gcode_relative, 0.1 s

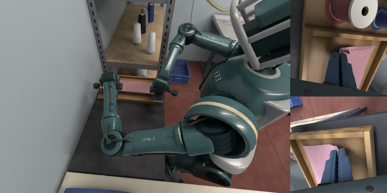R 369 -6 45, 26 -40 -88, -49 73 -48, 2. L 570 121 45, 27 -39 -88, 47 -74 48, 2. Base. Camera 107 496 686, 36 -53 -77, -79 -61 4

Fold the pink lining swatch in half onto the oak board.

T1 G91 G1 X0.0 Y0.5 Z-0.6 A0.0 B0.0 C0.0 S3.2
T2 G91 G1 X0.0 Y0.5 Z-0.5 A0.0 B0.0 C0.0 S3.1
